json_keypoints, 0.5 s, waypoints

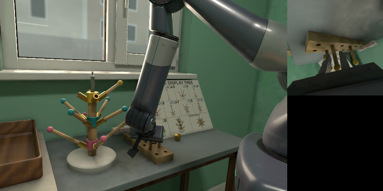R 475 -123 64, 21 -76 -62, 97 26 0, 27. Camera 178 498 357, 47 -87 -17, -87 -48 5
{"arm": {"points": [450.8, -31.9, 138.1, 452.9, -129.2, 64.1, 497.9, -117.1, 64.1]}}

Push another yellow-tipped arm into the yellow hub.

{"arm": {"points": [450.5, -31.7, 138.5, 465.5, -125.5, 64.5, 484.8, -120.3, 64.5]}}
